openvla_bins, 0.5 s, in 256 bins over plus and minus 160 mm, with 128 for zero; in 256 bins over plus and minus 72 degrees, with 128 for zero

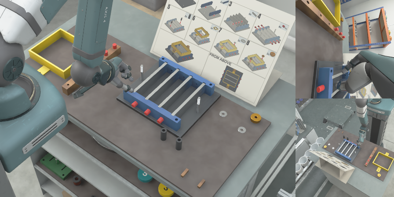R -54 -46 1360, 57 51 65, -1 -78 62, 15, tips 15 26 125, 15 68 126, 6 43 75. Base. Camera 1079, 0 -67 -74

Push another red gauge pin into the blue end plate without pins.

101 102 148 176 118 183 39 128 128 128 128 128 128 128 128 128 128 128 128
